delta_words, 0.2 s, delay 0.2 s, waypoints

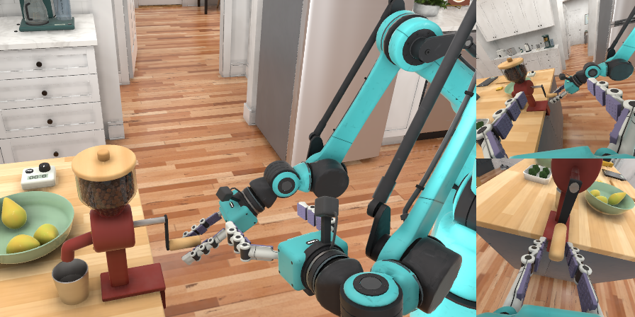R -80 708 779, -77 58 -26, -32 0 95, 40. L 62 466 589, -41 21 89, 91 -1 42, 116. Camera 1696, 2 52 86, 100 -4 0

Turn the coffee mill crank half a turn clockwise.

R left 4 down 5 near 1 tipaway 0 close 40 L right 1 tipaway 0
